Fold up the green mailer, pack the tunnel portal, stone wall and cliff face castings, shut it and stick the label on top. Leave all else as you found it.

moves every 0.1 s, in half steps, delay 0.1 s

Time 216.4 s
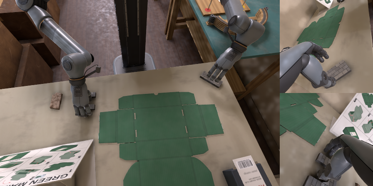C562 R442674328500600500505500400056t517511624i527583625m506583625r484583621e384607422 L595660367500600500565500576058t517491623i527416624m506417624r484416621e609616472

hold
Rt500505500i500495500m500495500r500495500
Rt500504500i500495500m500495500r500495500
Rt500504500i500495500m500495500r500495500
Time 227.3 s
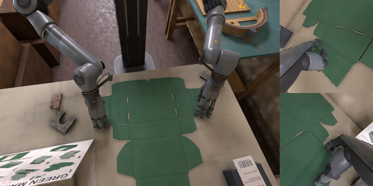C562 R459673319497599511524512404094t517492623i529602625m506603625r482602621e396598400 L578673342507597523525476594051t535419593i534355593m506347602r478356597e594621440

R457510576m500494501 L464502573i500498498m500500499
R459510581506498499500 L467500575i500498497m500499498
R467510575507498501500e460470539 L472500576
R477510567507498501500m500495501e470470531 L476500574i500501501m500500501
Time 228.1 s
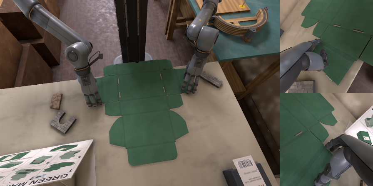C562 R447673348496599511528511405093t517492623i529601625m506602625r482602621e377587419 L566673376506597525525475593051t535419593i533357596m506347601r478356597e600626472

R487510565 L489500564i500500501
R489508555506498499500 L492500552i500501501
R496500535 L498496529502500499500i500501501m500501501e509488525
R504488514 L502488510t500500501i500499499m500498497
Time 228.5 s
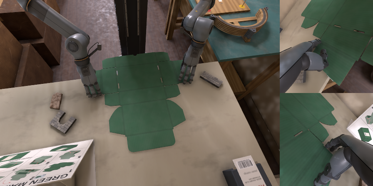C562 R446673358497599511529512405093t517492623i529601625m506601625r482602621e374583424 L564672387506597524525475594049t535419593i533358597m506349603r478356597e600625481

R517468504503498501500m500498500 L504476489i500500499m500498497
R534452507500492500500m500503499 L509470476500502500500
R552458525499482498500m500504499 L511476469496504502500i500500499
R565470544497472497500m500504499 L513490466491508504500i500499500
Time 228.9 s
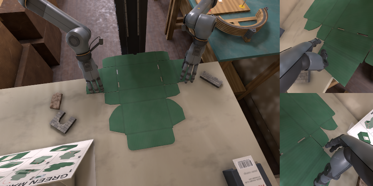C562 R451666360496599512533513407092t517492623i529601625m506599625r482602621e374580424 L566667385507597524526475593050t535419594i533358596m506347601r478356597e602623480

R569482553494468496500m500502500 L515500460485512506500i500501501
R572492554494466496500 L518506455482514508500t500500499i500501501
R575502552496466495500e510534487 L519512453478518510500
R577510551496466495500e516542482 L519516453476520510500
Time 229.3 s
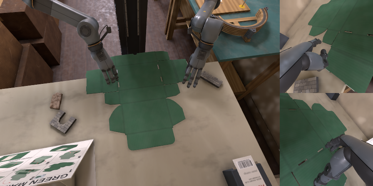C562 R466662371496600507555508417093t517492623i529601625m506602625r482602621e375583423 L569668375503599513536487592050t535419593i533358597m506347601r478356597e603623477

R577516551494466496500e521552482 L519516453476520510500m500500501
R576516550493468494500 L518518455478518510500
R568518545496472495500 L515516459480516509500
R555516535497476497500 L511514465482514508500m500498498
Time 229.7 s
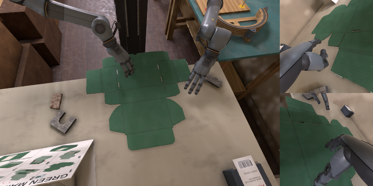C562 R483665382499600501574502433093t517492623i529601625m506602625r482602621e379594419 L573671364497600496550505587050t535419593i533358597m506346601r478356597e603623475

R530510519498486496500 L506508480489508505500t500500501
R510504507499496498500 Lm500498497
Lm500498497
R498500501
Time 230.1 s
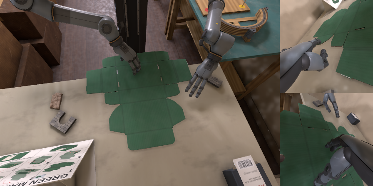C562 R489667386500600500580500440093t517492623i529601625m506602625r482602621e383600418 L574673360493599490554512583051t535419593i533358597m506346601r478356597e603623473

hold
hold
R499500498 L499502498t500500499
R500500496 L500502496 B498500500
R502500490 L502500490 B495500500
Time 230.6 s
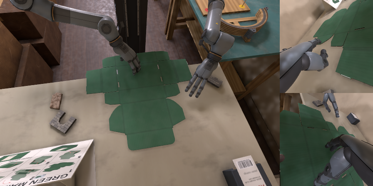C562 R489667385500600500580500440093t517492623i529601625m506602625r482602621e382600418 L574673360493599490554512583051t535419593i533358597m506346601r478356597e603623473

R503498486 L503500488 B493500500
R504498483 L504500485 B491500500
R504500479 L504498479 B489500500
R505500476 L503500477 B488500500
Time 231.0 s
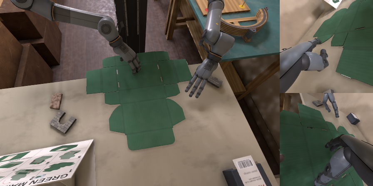C562 R489667385500600500580500440093t517492623i529601625m506602625r482602621e383600419 L574673360493599490554512583051t535419593i533358597m506346601r478356597e602623473

R504498474 L504500474t500500501 B487500500
R505498472 L505500472 B485500500
R507500471 L506498469 B484500500
R507500471 L507498471 B485500500
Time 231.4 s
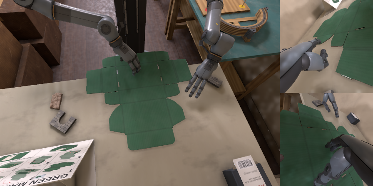C562 R489667385500600500580500440093t517492623i529601625m506602625r482602621e383600422 L574673360493599490554512583051t535419593i533358597m506346601r478356597e600623473

R504500470 L505500472 B485500500
R504500470 L504502470 B485500500
R506500473 L505500472t500500499 B486500500
R505498476 L505498476 B488500500
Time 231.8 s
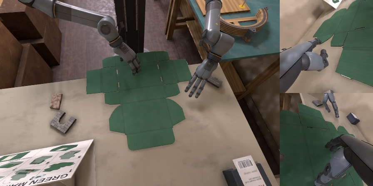C562 R489667385500600500580500440093t517492623i529601625m506602625r482602621e384600425 L573673360493599490554512583051t535419594i533358597m506346601r478356597e598623473

R504498479 L504500479 B489500500
R503500481 L503500481 B491500500
R503500486e506492489 L503500488 B493500500
R502500490 L502500490 B495500500
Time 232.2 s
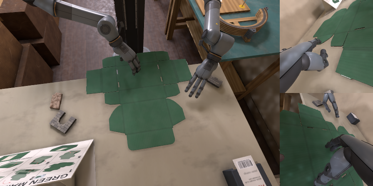C562 R489667385500600500580500440093t517492623i529601625m506602625r482602621e385599428 L573673360493599490554512584051t535419593i533358597m506346601r478356597e596622473

B497500500
R501500497 Lt500500501
hold
hold
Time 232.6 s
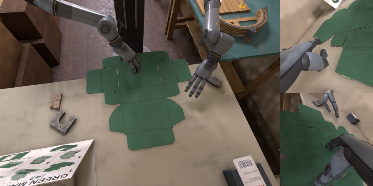C562 R489667385500600500580500440093t517492623i529601625m506602625r482602621e386598428 L573673360493599490554512584051t535419593i533358597m506346601r478356597e595622473

hold
hold
Re501512506
Re501534522
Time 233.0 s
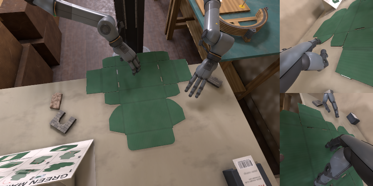C562 R489667385500600500580500440093t517492623i529601625m506602625r482602621e386598428 L573673360493599490554512584051t535419594i533358597m506346601r478356597e595622473

Re504554535 Lt500500499
Re508562542
Re513564545
Re521566548
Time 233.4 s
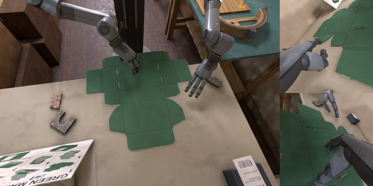C562 R489667385500600500580500440093t517492623i529601625m506602625r482602621e386609435 L574673360493599490554512584051t535419593i533358597m506346600r478356597e595622473

Re526566550
Re533564551
Re526544534
Lt500500501
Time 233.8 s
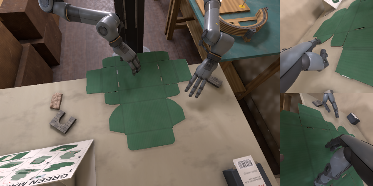C562 R489667385500600500580500440093t517492623i529601625m506602625r482602621e392623445 L574673360493599490554512584051t535419593i533358597m506346600r478356597e595622473

hold
hold
R507522497492500492500 L510520458498510501500
R513538494483500486500 L517538418496520502500
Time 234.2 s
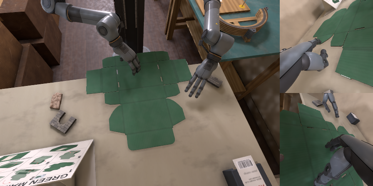C562 R489667385501600499580499440093t517492623i529601625m506602625r482602621e393625447 L574673359493599490555512583051t535419594i533358597m506346600r478356597e595622473

R508534499474500485500 L515538415495520504500
R502520505467500488500 L511528436496516502500t500500499m500498497
R499512513462500493500 L506514469498508501500
R498510516461500495500
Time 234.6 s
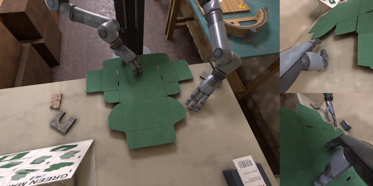C562 R491674384510597478579479442094t517491623i529601625m506602625r482602621e393629458 L576681343489599489565515574051t535419593i533358597m506346600r478356597e586617452

R499510513463500496500
R500510509468500497500t500501500 L497500499
R500506504480500498500 L474504492498504501500
R499504503491500500500 L447506484498506501500
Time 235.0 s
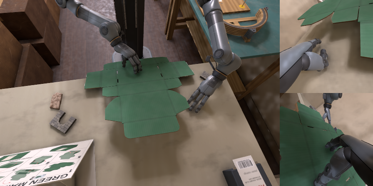C562 R491675386512588455578464449094t516491623i529601625m506602625r482602621e397634475 L576681343489599488565516574051t535419593i533358597m506346601r478356597e585616449

L423506475498508501500t500500501
L409506472496512502500
R499500498502500499500 L420506476496510502500
R501500497505500502500 L440504483499508503500
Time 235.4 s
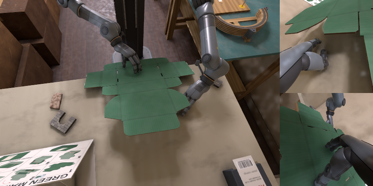C562 R491675386512588453578463450093t517492623i529601625m506602625r482602621e399635478 L559682337487598487570518569051t535419593i533358597m506346601r478356597e578617444

R502498495515500504500t500501500 L467502490t500501501
R501498493526500508500 L489502496t501502503
R503498492533502510500
R502496490535502511500t500502500 L499502498
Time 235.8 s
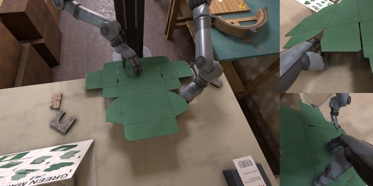C562 R491675386507594466579474445093t517492623i529601625m506602625r482602621e396633470 L553682336486598487572519567051t535419593i533358597m506346601r478356597e573616441

R502494490538500512500t500500501 L495500493500502500500i500500501
R501498488538502512500t500499500 L489492485499504498500t500502503i500501502
R501504488535502511500 L488466483501510497500t499502503i500501501
R500508491531502511500 L489438490501518497500t499500500i500498497
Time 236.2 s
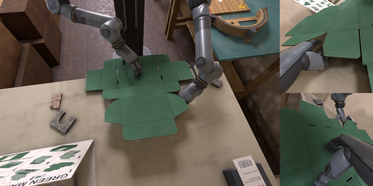C562 R491673384500600491580495440092t517492623i529601625m506601624r482602621e396629453 L551681334486598488574519565052t536420596i533358598m506346601r478356597e572614439

R499512498519500509500m500502501 L495424504503522497500t500499498i500498498
L500424520505522496500t500498497i500498497
L503434531504520494500t500499497i500498497
Rm500503502 L502446540504520494500t500499498
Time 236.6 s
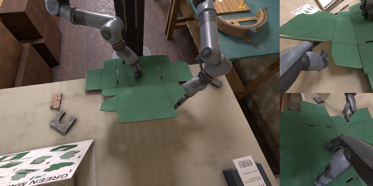C562 R491672383497600500580502440092t517492623i529601625m506601623r482602621e398628446 L550665337487599492583515553051t535419594i533357597m506346601r478356597e576611438

L500454550504520494500i500498497e545498528
Rm500503502 L498458555505520496500i500498497
L497466558505520496500i500498497
Rm500504501 L497476558504520494500i500498497
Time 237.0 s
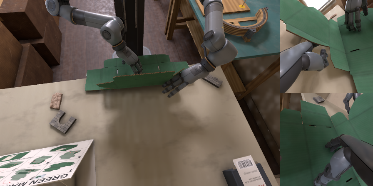C562 R491672383497600500580502440092t517492623i529601625m506601624r482602621e398628446 L551655348491600496591510540050t535419592i533359599m506346600r478356597e585611444

Rm500503501 L496488556503520492500t500500501i500498498
R499514503506500504500m500503501 L496498556503520492500
L496502556503522488500t500501502
R500512500 L498504555506522484500i500498497
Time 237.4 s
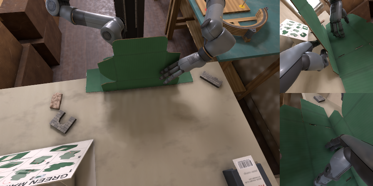C562 R491673384497600501580503440093t517492623i529601625m506602625r482602621e398628446 L550653361498600499596502527050t535419593i533358598m506346600r478356597e591612451

L498500545504518485500t500501500
L499498529503512488500t500500499i500498497
L501500513i500498497
L502502504t500499499i500498497
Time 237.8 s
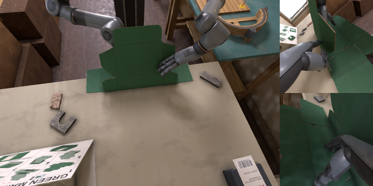C562 R491673384497600502580503440093t517492623i529601625m506602625r482602621e398628446 L550653370509600501598491516051t535419594i533359599m506346600r478356597e594611455

Rm500502500
hold
hold
R497512499 L533500475502502495500
R497514499 L566500451502502490500
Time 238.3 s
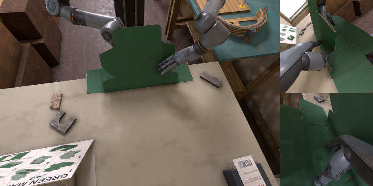C562 R491673384497600502580503440093t517492623i529601625m506603625r482602621e398628446 L551653370509600502598491516050t535419593i533359599m506346600r478356597e595611455

Rm500501500 L581502445500500491500
L584508452501498493500
Rm500501500 L587512464500496496500
L585520474499494498500i500498497
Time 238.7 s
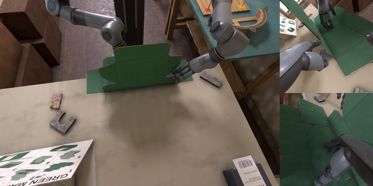C562 R491673384497600501580503440093t517492623i529601625m506602624r482602621e398628446 L569654359515599503597485517050t535419593i533359599m506346600r478356597e592605447

Rm500501501 L575538482499494498500
L558556488499492498500
L521572484499492498500i500498497
R497514499 L486578478499492498500
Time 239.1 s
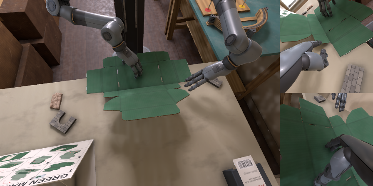C562 R492673384497600501580503440093t517492623i529601625m506602624r482602621e398628446 L584663356515599504596485523050t535419593i533360600m506346600r478356597e590603443

Rm500501501 L461560467
Rm500501501 L450532461500500496500i500498497
L458498484
L471472515499502498500m500498497
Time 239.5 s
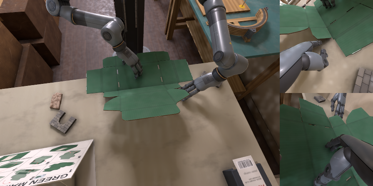C562 R491673384498600501580503440093t517492623i529601625m506602624r482602621e398628446 L574672350517598505595482525049t535419593i533361601m506345600r478356597e579604436

L481456541i500498497e565518559
L477450552501504502500e561512560
L466454552501506502500i500498497
L456460545i500498497
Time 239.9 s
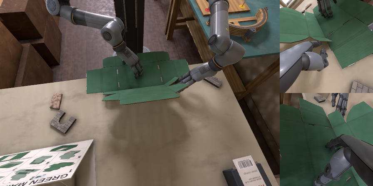C562 R492673384497600501580503440093t517492623i529601625m506602625r482602621e398628446 L570664359517598503596483523049t535419593i533361602m506346600r478356597e590607445

L450474540503504501500i500498497
L444488536i500498497
L434500524501504502500m500498497
L432506508500504500500r500499499
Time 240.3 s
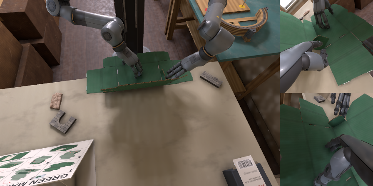C562 R492673384497600501580503440093t517492623i529601625m506602625r482602621e398628446 L559659368517598504596483521047t535419593i533363603m506347602r478356598e595610453

L443508494500504500500i500498497m500498497
L460506489r500498497
L483504492r500498497
L496504495i500498498m500498497r500498497
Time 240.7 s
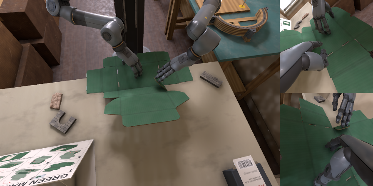C562 R491673384497600501580503440093t517492623i529601625m506602624r482602621e398628446 L548660367517598503597483519047t535419593i533363604m506348603r478356597e591612451

Lr500499499
Rm500500501 Lr500502503
Li500498498m500497497r500502503
Li500498498
Li500498498r500501502
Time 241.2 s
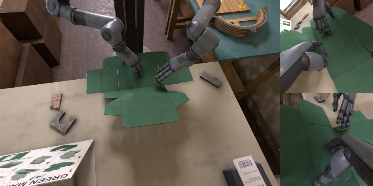C562 R491673384497600501580503440093t517492623i529601625m506602625r482602621e398628446 L548660367517599503597483519047t535419593i533362602m506348603r478356597e591612451

L503504497i500498498m500498497r500501501
Li500498498m500499498r500500499
Li500498498m500500499r500498497
Li500498498m500502502r500498497
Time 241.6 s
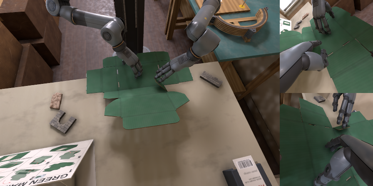C562 R491673384497600501580503440093t517492623i529601625m506602625r482602621e398628446 L548660367517599503597483519050t535419593i533360600m506345599r478358601e591612451

Li500498497
L519494503
L555484511i500498497r500498497
L583482520i500498497
